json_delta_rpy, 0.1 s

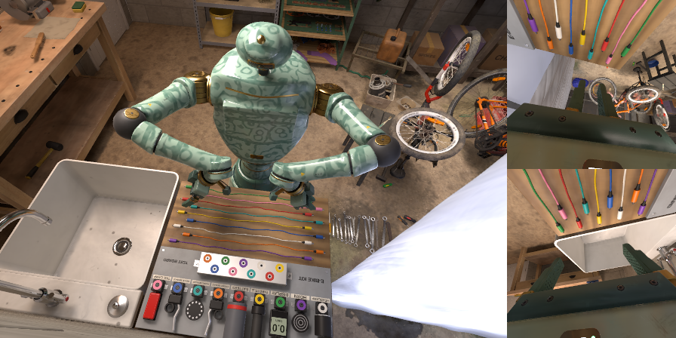R 399 -227 144, 0 -60 -80, 100 0 0, 110. L 400 220 145, 0 59 -81, -100 -1 0, 23. Base. Camera 842 32 997, -55 -3 -83, -11 99 3

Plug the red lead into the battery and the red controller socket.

{"base": {"forward": 4.8, "left": 2.7, "turn_left": -0.3}}
